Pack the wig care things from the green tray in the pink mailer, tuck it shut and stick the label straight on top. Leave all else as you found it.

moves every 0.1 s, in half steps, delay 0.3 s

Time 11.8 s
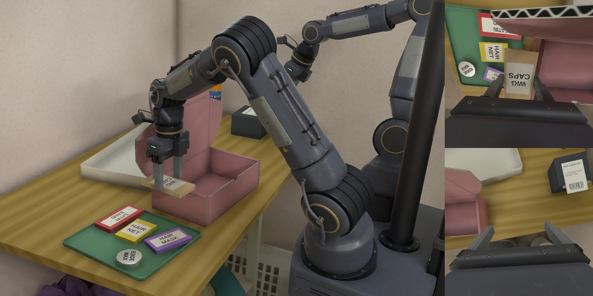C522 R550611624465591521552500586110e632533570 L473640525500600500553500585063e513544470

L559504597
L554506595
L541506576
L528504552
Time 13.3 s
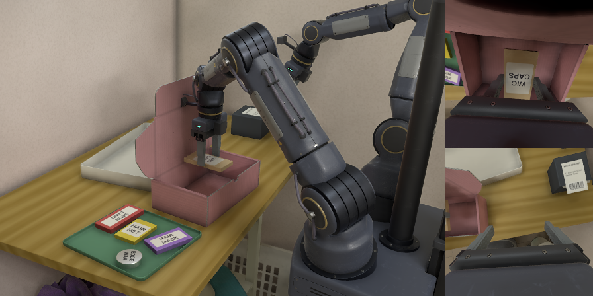C522 R550611625465591521552500586110e632533570 L497641565500600500552500586063e516550496

L501518498e488510503
L501540498
L501566498
L501578498
L501578498
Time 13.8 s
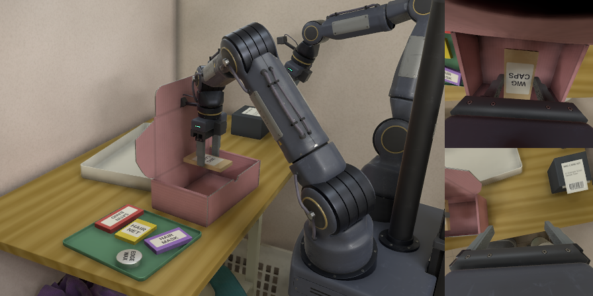C522 R550611625465591521552500586110e632533570 L496641565500600500552500586063e516550496

L501572498
L499554496
L499538496500500500510
L499518498
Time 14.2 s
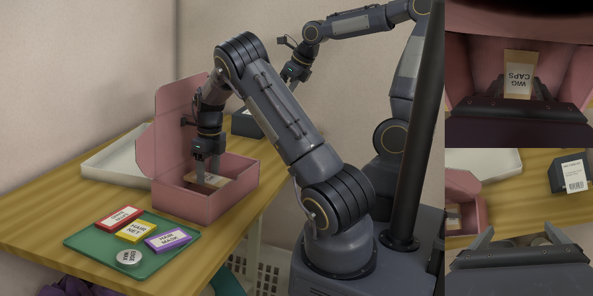C522 R550611625465591521552500586110e632533570 L496657565500600500552500586063e512556501

hold
hold
hold
hold
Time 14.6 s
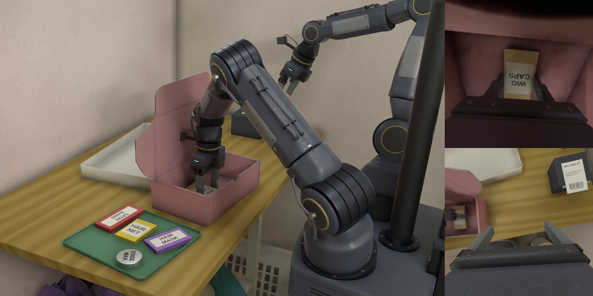C522 R550611625465591521552500586110e632533570 L496666565500600500552500586063e511560504

hold
hold
hold
hold
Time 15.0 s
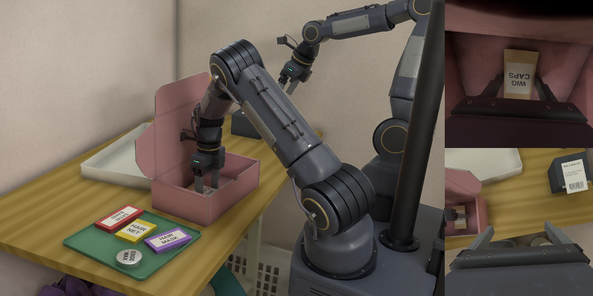C522 R550611625465591521552500586110e632533570 L496666565500600500552500586071e511560504

L501474498
L501448496500500500528
L491424482
L479416464500498500500
L468418447
L461428436
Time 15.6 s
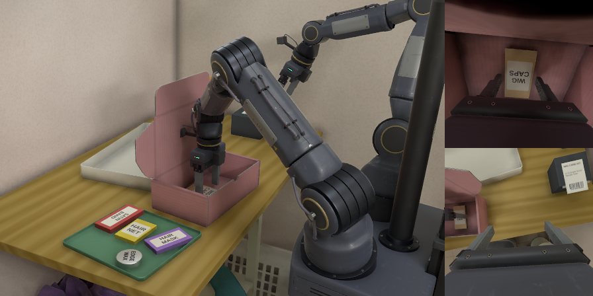C522 R550611625465591521552500586110e632533570 L496661565500600500552500586073e512557502

L453444424
L449460417500498500500
L445478410
L445490410
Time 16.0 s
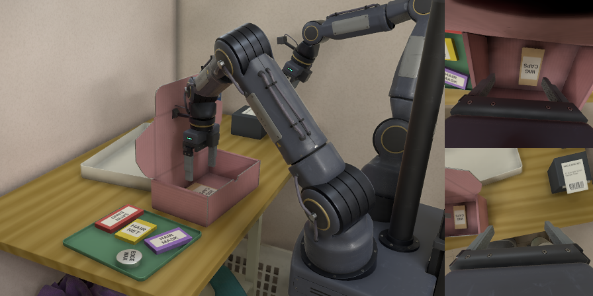C522 R550611624465591521552500586110e632533570 L490645556500600500551500586101e513549490

L442500408
L442506408
L441514413500498500500
L439524418
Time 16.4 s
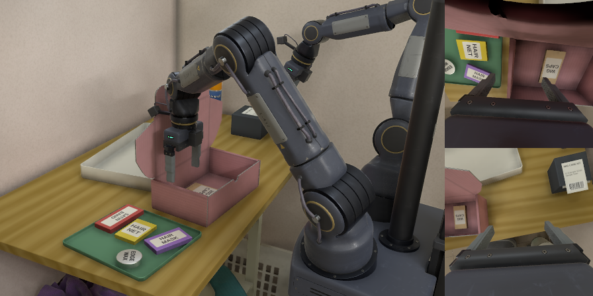C522 R550611624465591521552500586110e632533570 L480639538500600500550500586101e513545477

L437538433
L433548447e459532489
L442546467
L457534481
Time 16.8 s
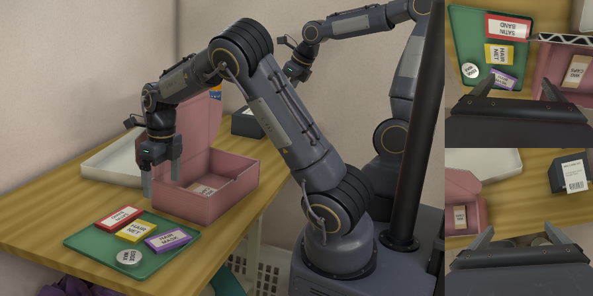C522 R550611624465591521552500586110e632533570 L469641522500600500550500587101e511545467

L479518493
hold
L502498499
hold
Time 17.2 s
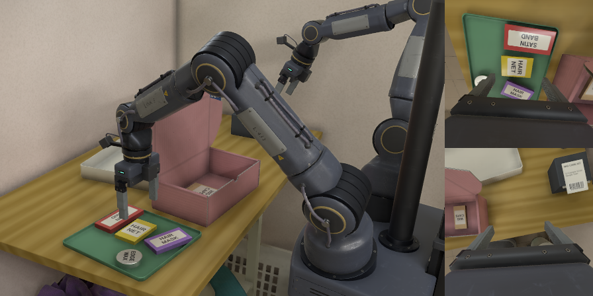C522 R550611624465591521552500586110e632533570 L456651512500600500550500587101e503551466

L499498498500498500500
hold
L502510499
L502532499
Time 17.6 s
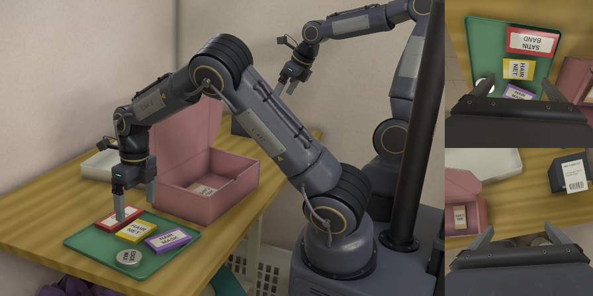C522 R550611624465591521552500586110e632533570 L455652512500600500550500587101e503551466

L502550499
L502554499
L502550499
L501542498
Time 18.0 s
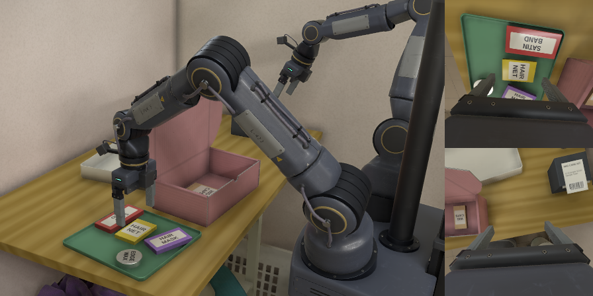C522 R550611624465591521552500586110e632533570 L455655512500600500549500587101e502553467

L501528498
L502512499
L502502499
hold
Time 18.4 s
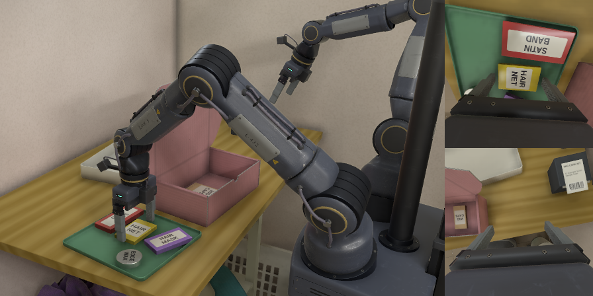C522 R550611624465591521552500586110e632533570 L455665512500600500549500587101e498557470

L502498499500500500497
hold
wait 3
L501498498501500502497
hold
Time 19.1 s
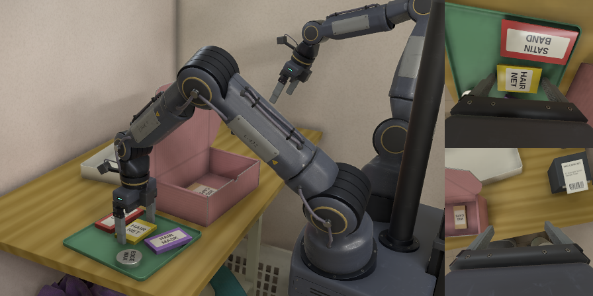C522 R550611624465591521552500586110e632533570 L455667512500600500549500587101e497558470

L500500500500500500497
L500500500
L502498499500500500497
L501498498
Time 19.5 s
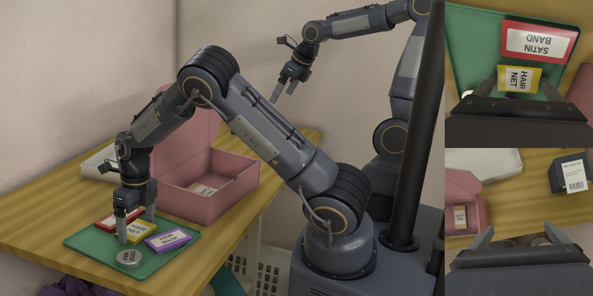C522 R550611624465591521552500586110e632533570 L455667512500600500549500587095e498557470

L501498498500500500497
hold
L502500499500500500497
hold
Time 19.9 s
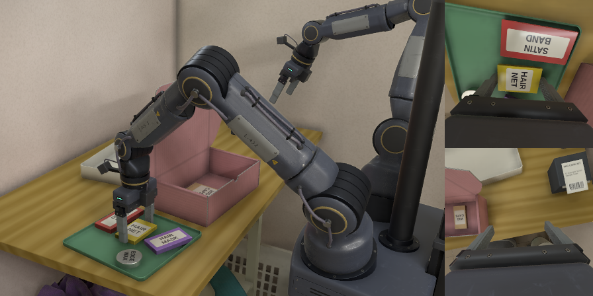C522 R550611624465591521552500586110e632533570 L455667512500600500549500587089e497558470

L502500499500500500497
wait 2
L502472499500500500497
L504444501
L523418506
L548410515500502500500
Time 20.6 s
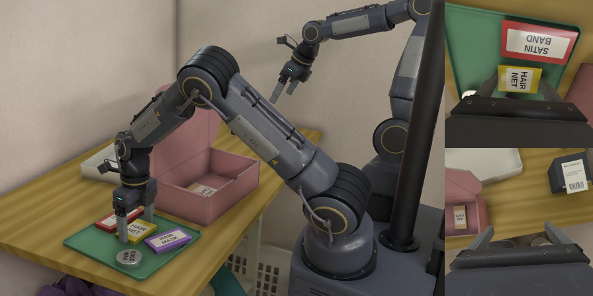C522 R550611624465591521552500586110e632533570 L455667512500600500549500587088e497558470

L562414534
L567424553
L569442572
L568460582500502500500
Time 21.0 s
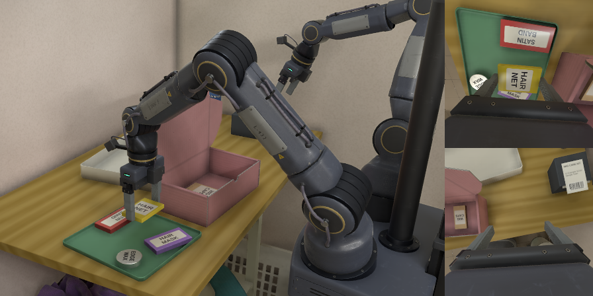C522 R550611624465591521552500586110e632533570 L461651514500600500549500587088e505550467

L566480591
L567490595
L566498598
L565500596500502500500e502518564
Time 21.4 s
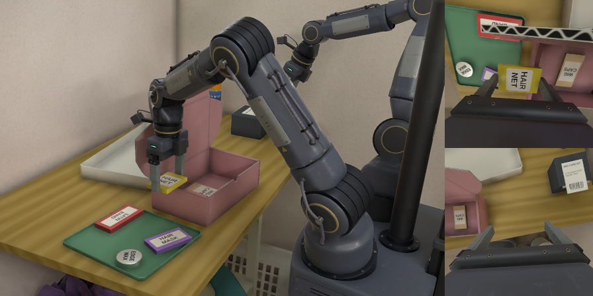C522 R550611624465591521552500586110e632533570 L474640530499600500550500586088e512544471

L566504598
L562504590
L551504575
L536502554
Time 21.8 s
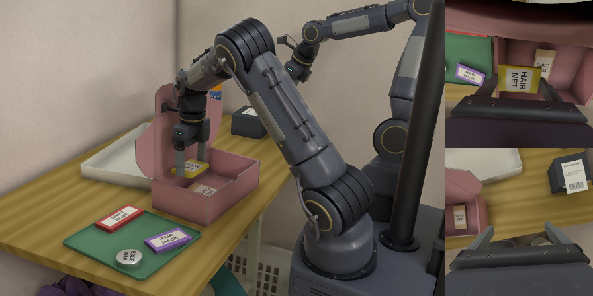C522 R550611624465591521552500586110e632533570 L485640548499600499551501586088e513546483

L518502528
L509500508
hold
hold
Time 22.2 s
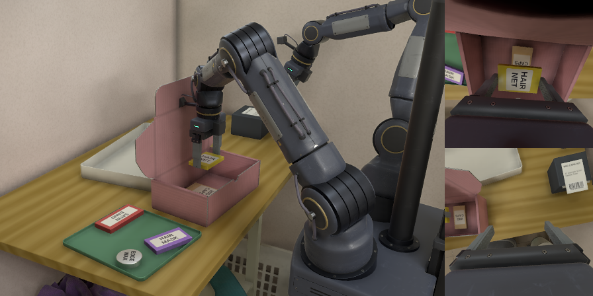C522 R550611625465591521552500586110e632533570 L496641565499600499551501586088e515550495

L499526498
L499558498
L499586498
L501592498
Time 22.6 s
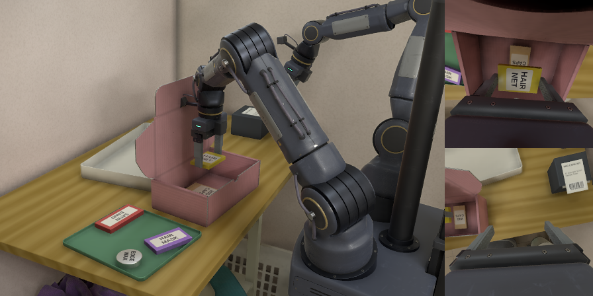C522 R550611624465591521552500586110e632533570 L496641565500600500551501586088e516550496

L501582496
L501556496502502499510
L501526498
L501508498500500500500
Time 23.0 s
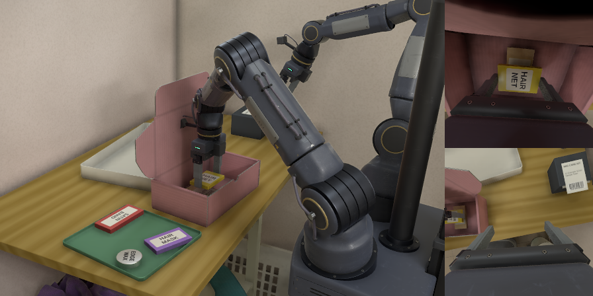C522 R550611625465591521552500586110e632533570 L496659565500600499551501586088e513556501

hold
hold
hold
hold
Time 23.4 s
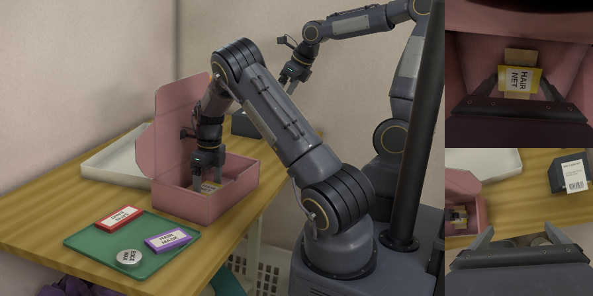C522 R550611624465591521552500586110e632533569 L496664565500600500551500586098e511559504

hold
L500472500
L499444496500502500497
L491426478502514499500
L483430455500528500500
L471432437500536500500
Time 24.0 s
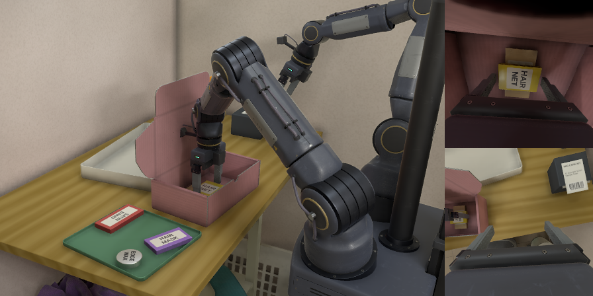C522 R550611625465591521552500586110e632533570 L496661565500600500552500586098e512558503

L467434430500540500497
L460440420500540500500
L454444413500540500497
L447448411498538501500
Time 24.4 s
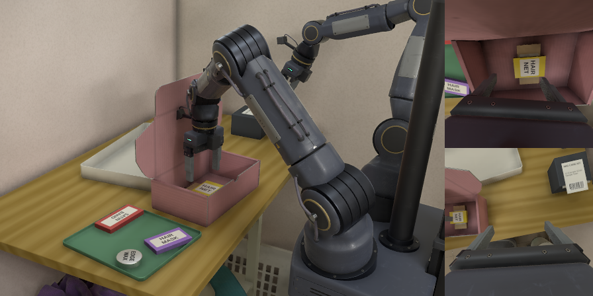C522 R550611624465591521552500586110e632533570 L492646556500600500567500574092e512551492

L441452413498538501497
L434458421500538500500
L424460426500540500497
L416468441500540500500
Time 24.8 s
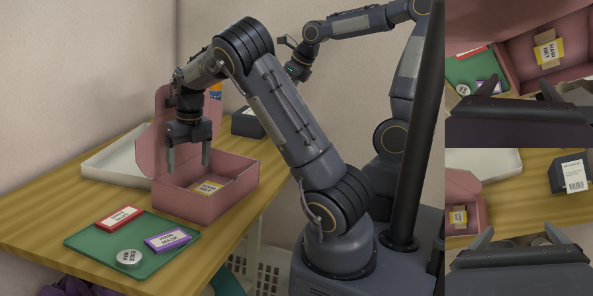C522 R550611624465591521552500586110e632533570 L483635539500600500585500552086e512545475

L409476453498540501497
L410486462498540501500
L419496465500538500497e460532493
L432510468500538500500
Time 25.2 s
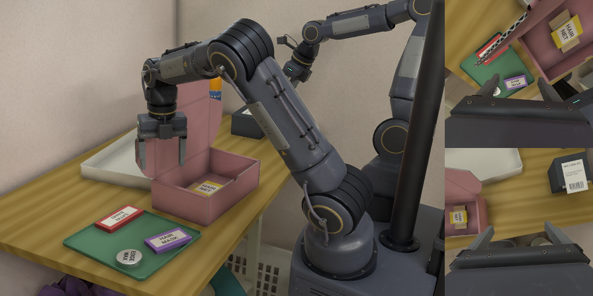C522 R550611624465591521552500586110e632533570 L466628525500600501596500527080e511544465

L443522469500540500497
L457536479501540502500
L466546489501540502497
L473554501501538502500
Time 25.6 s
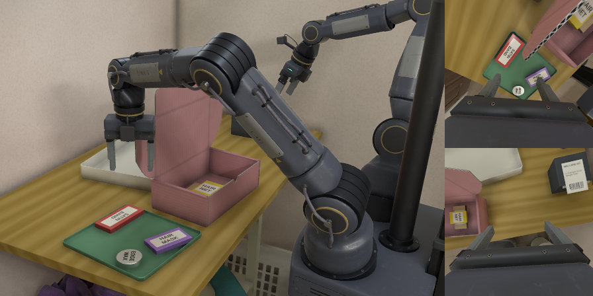C522 R550611624465591521552500586110e632533570 L450628518501600500600499499074e504550463

L476558509500538500497
L478558519500538500500
L484558525500536500500
L489548526501530502500
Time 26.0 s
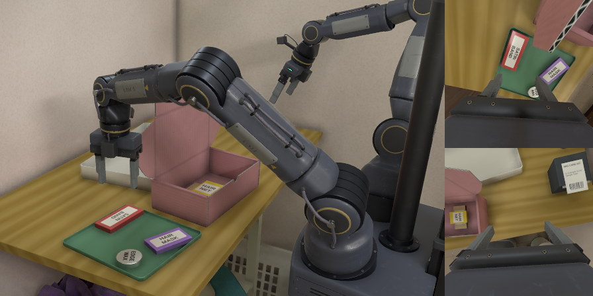C522 R550611624465591521552500586110e632533570 L443638516500600500596500471068e497557463

L493534521501522502500
L497516511
hold
hold
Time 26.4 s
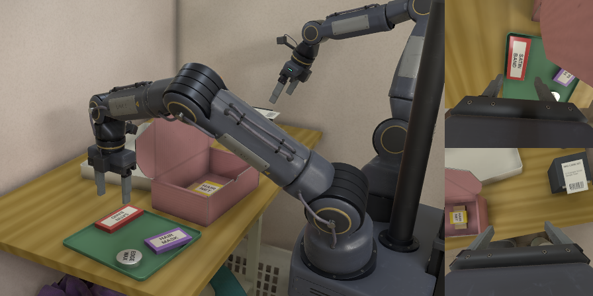C522 R550611624465591521552500586110e632533569 L439649521500600500586500449069e491565467

hold
L502498499
hold
L502498501
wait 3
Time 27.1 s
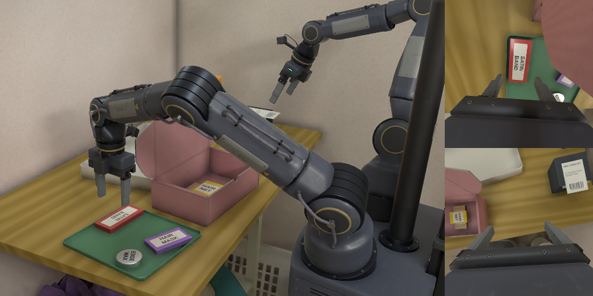C522 R550611624465591521552500586110e632533569 L439651522500600500585500447069e490567468

L501520496
L500542494
L498556492
L498554494
L501544496
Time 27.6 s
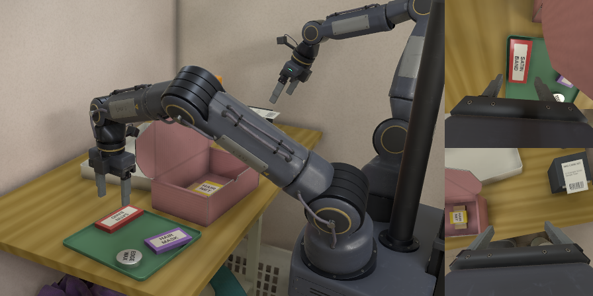C522 R550611624465591521552500586110e632533569 L439652522500600500585500447069e490567469

L501534498
L502520499
hold
hold
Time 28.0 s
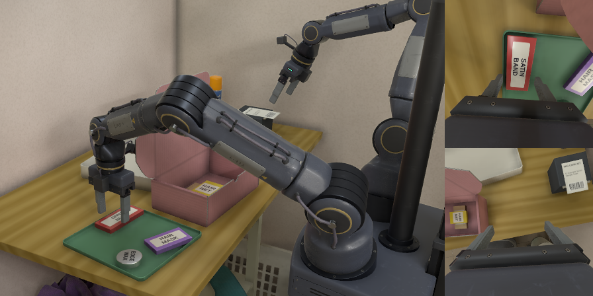C522 R550611624465591521552500586110e632533569 L439662521500600500585500447069e488571469

L502498499500502500497
hold
L500498500500500500500
hold
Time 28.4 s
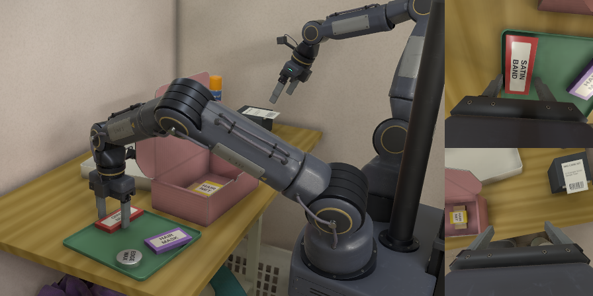C522 R550611624465591521552500586110e632533569 L439666521500600500585500447069e487573470

L501498498500500500497
hold
L501498498500500500497
hold
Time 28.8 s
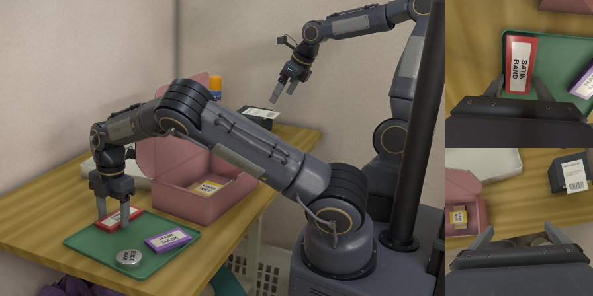C522 R550611624465591521552500586110e632533569 L439666521500600500585500447062e487573470

L502498499500500500497
hold
L502498499500500500497
hold
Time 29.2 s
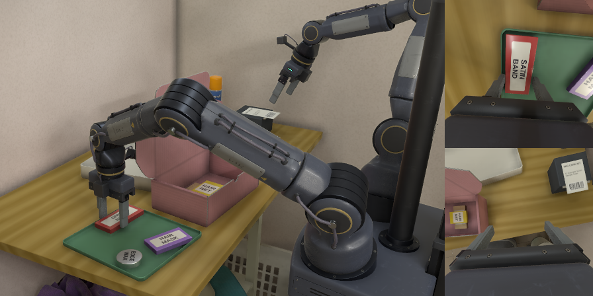C522 R550611624465591521552500586110e632533569 L439666521500600500585500447060e487573470

L502500499500500500497
hold
L502500499500500500497
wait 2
L502472499
L505444496
L523424479
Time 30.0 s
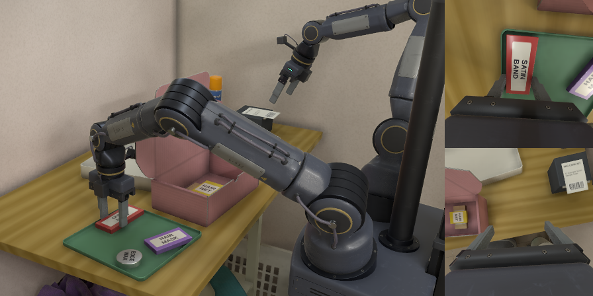C522 R550611624465591521552500586110e632533569 L439666521500600500585500447055e487573470

L550424458
L573430452500498500500
L588438460
L597444482
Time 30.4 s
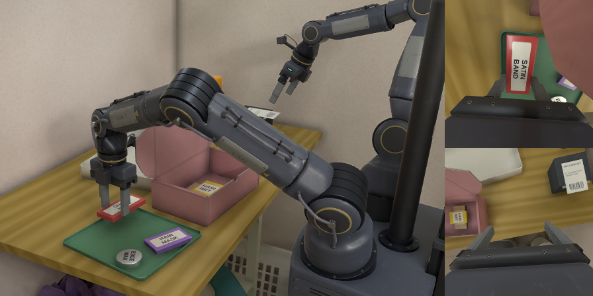C522 R550611624465591521552500586110e632533569 L442655519500600500585500447055e490567467

L598448509e549452475
L592462544
L581478572500498500500
L572490592
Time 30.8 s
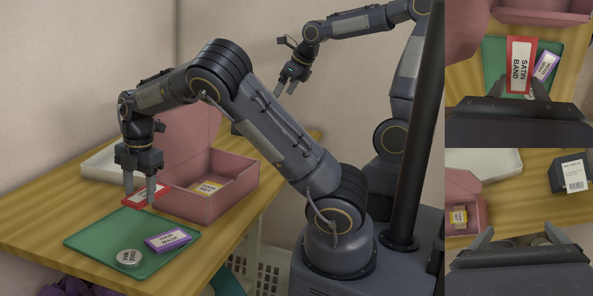C522 R550611624465591521552500586110e632533570 L457644513500600500585500447055e502552457

L568496597
L564500598
L562504599
L560508599
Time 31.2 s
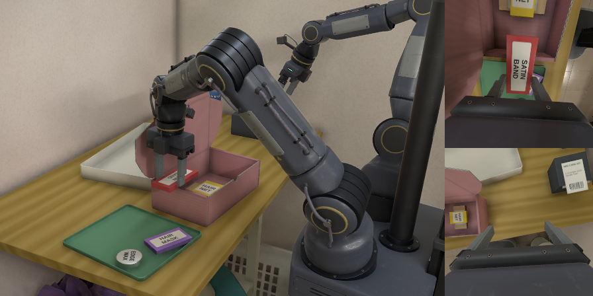C522 R550611624465591521552500586110e632533570 L475638529499600500585500448055e506548462

L554508595502498499500
L546506578
L533504557
L518502528
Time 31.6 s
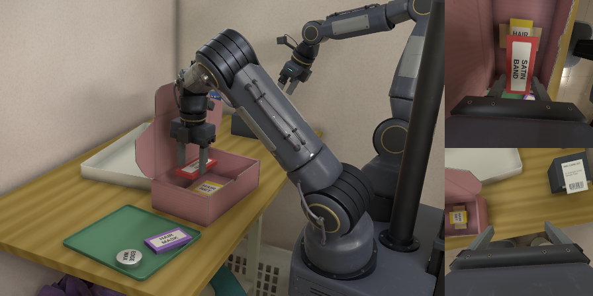C522 R550611624465591521552500586110e632533570 L487640549500600500585500448055e505551477

hold
hold
L499498498
L500502500
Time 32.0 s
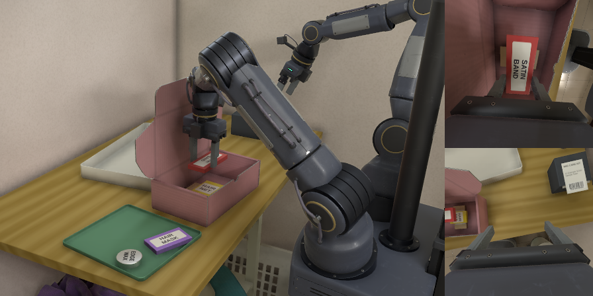C522 R550611625465591521552500586110e632533570 L493641560500600500586500449055e506554488

L501522498
L501546498
L501568496
L501578498
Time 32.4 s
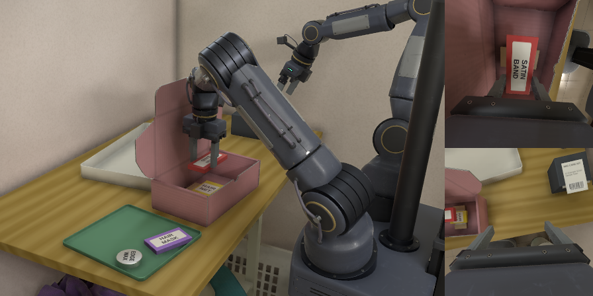C522 R550611624465591521552500586110e632533570 L493641560500600500586500449055e506554488

L501566498
L502546499500500500511
L501522498
hold
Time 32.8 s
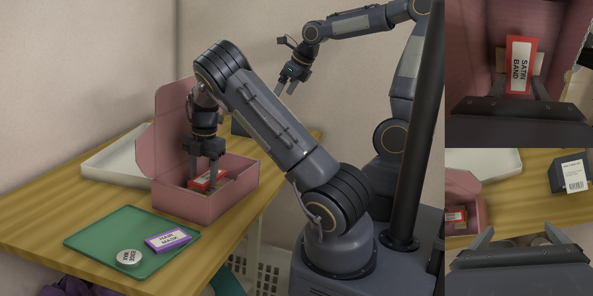C522 R550611624465591521552500586110e632533570 L493653560500600500586500449055e503558491

hold
hold
hold
hold
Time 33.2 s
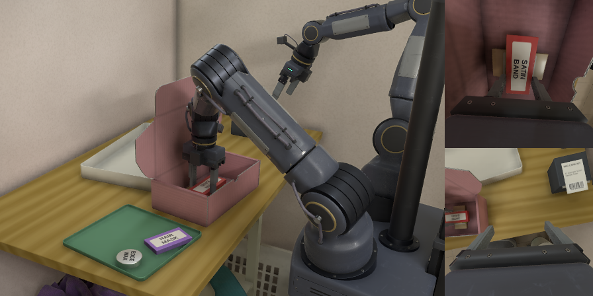C522 R550611624465591521552500586110e632533570 L493660560500600500586500449055e502561493

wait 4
L499500498
hold
hold
L501498498
L501494498
L501470498
L498444492500502500503
L489428463500508500500e503468447
L478430429500514500500
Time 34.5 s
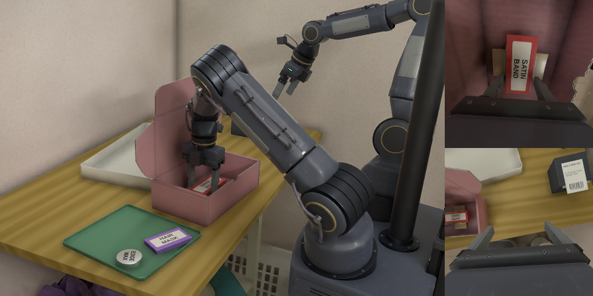C522 R550611624465591521552500586110e632533570 L493660560500600500586500449066e502561493

L468440403500518500500
L464454396500520500500
L462472390500520500500
L462490390500518500500
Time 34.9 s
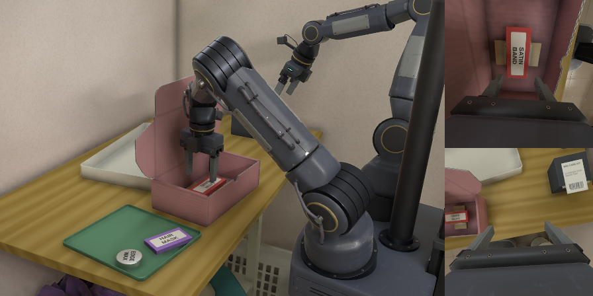C522 R550611625465591521552500586110e632533570 L491647553500600500583500444069e503555483

L462510390500518500500
L463524392500518500500
L465538394498518501500
L469542399498516501500
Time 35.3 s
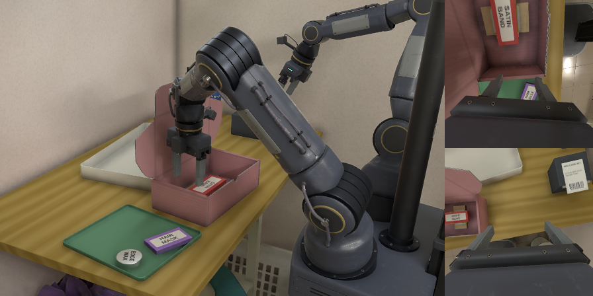C522 R550611624465591521552500586110e632533570 L484641534500600500576500435069e506548464

L474538418500514500500
L480528439500510500500
L491516467
hold
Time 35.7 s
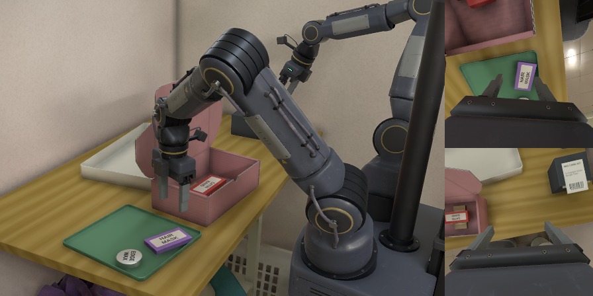C522 R550611624465591521552500586110e632533570 L476648510500600500566500425069e508547452

L502500499
hold
hold
hold
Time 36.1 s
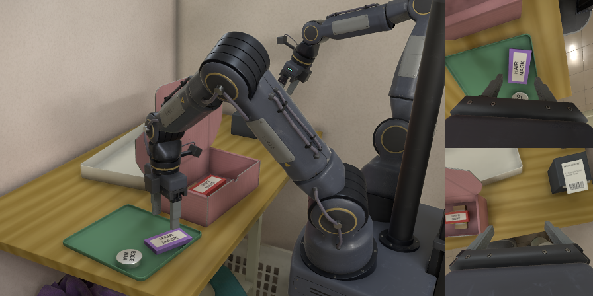C522 R550611624465591521552500586110e632533570 L474652502500600500562500422069e508548448

L502522499
L502544499
L502554499
L502552499
L499544498
